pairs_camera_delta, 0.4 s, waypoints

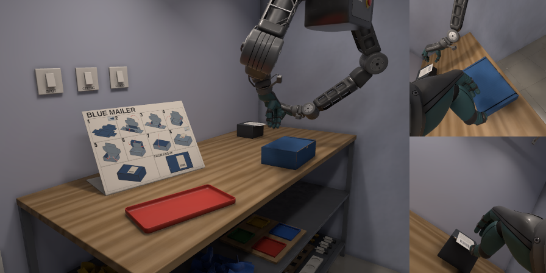R 361 -103 1706, -56 55 62, -53 -81 24, 30, tips 15 24 124, 21 70 126, 4 69 126, -13 70 122. L 278 -49 1264, -5 100 -4, -60 -6 -80, 46, tips 15 -17 124, 21 -78 125, 4 -78 125, -12 -78 122. Base. Camera 1194, -2 -97 -23

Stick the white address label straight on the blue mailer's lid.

R: position x=-5 y=-1 z=+10 rotation rx=-0.3 ry=+1.8 rz=+0.6 grip=+1 thumb thumb_x=+0 thumb_y=+0 thumb_z=+0 index index_x=+0 index_y=+0 index_z=+0 middle middle_x=+0 middle_y=+0 middle_z=+0 ring ring_x=+0 ring_y=+0 ring_z=+0 | L: position x=+0 y=+0 z=+0 grip=+1 thumb thumb_x=+0 thumb_y=+0 thumb_z=+0 index index_x=+0 index_y=+0 index_z=+0 middle middle_x=+0 middle_y=+0 middle_z=+0 ring ring_x=+0 ring_y=+0 ring_z=+0 | base forward=+0 left=+0 turn_left=+0.0
